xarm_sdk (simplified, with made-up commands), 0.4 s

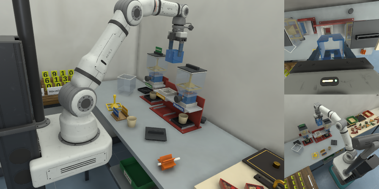R 655 150 400, 0 0 -100, -1 -100 0, 71. Base. Camera -104 -694 585, 51 77 -38, 85 -52 7
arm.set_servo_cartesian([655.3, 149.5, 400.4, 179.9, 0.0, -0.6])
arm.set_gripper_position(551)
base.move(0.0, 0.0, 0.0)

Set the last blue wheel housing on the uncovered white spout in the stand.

arm.set_servo_cartesian([668.3, 177.1, 292.2, 179.9, 0.0, -0.6])
arm.set_gripper_position(474)
base.move(0.2, 0.1, 0.0)
